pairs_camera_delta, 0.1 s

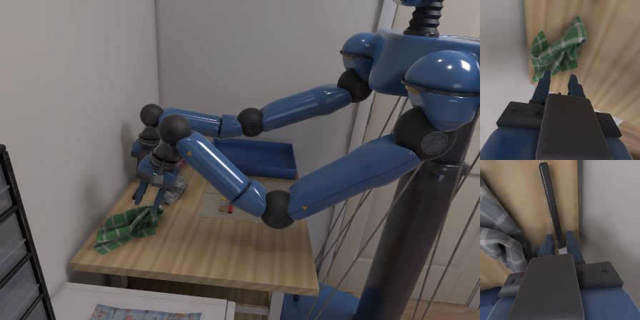R -331 53 1101, -24 87 43, -97 -23 -7, 26. L -244 112 836, -41 82 41, 91 41 9, 37. Base. Camera 583, 6 -90 -44

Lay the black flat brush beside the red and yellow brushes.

R: position x=-1 y=+3 z=+2 | L: position x=+0 y=+0 z=+0 | base forward=+0 left=+0 turn_left=+0.0
